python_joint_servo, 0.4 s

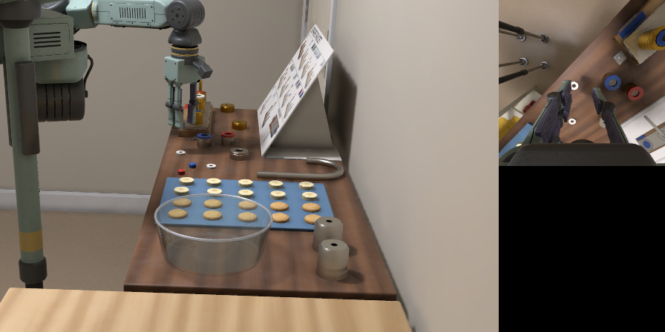R joints -72 106 69 133 64 94 18, 547 6 83, 1 1 -100, 99 13 1, 36. Torso joints 618. Base. Camera -377 -1419 558, 59 74 -33, 79 -61 5
arm.servo_j([-1.254, 1.859, 1.200, 2.314, 1.120, 1.639, 0.307])
arm.gripper.move(0.036)
torso.move(0.618)
base.move(0.000, 0.000, 0.000)

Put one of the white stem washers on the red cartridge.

arm.servo_j([-1.235, 1.840, 1.257, 2.398, 1.162, 1.576, 0.229])
